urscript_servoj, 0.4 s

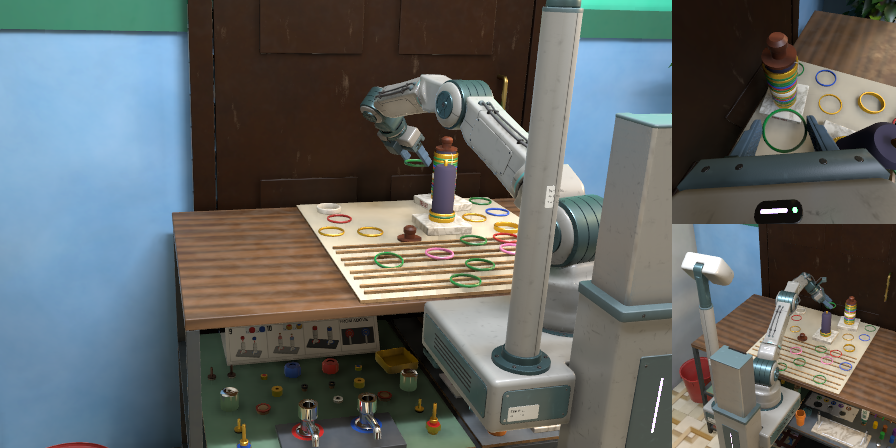R joints -12 60 2 45 -50 68 -89, 817 13 164, 35 -62 -70, -87 -48 -1, 64. Torso joints 444. Base. Camera -997 682 599, 92 -23 -31, -23 -97 3
servoj([-0.2035, 1.0402, 0.0432, 0.7907, -0.8721, 1.1898, -1.5583])
rq_move(107)
set_torso([0.444])
set_base([0.000, 0.000, 0.0000])

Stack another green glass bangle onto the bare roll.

servoj([-0.2100, 0.9287, 0.0310, 0.8601, -0.7946, 1.5372, -1.2867])
rq_move(121)
set_base([0.000, 0.000, 0.0004])
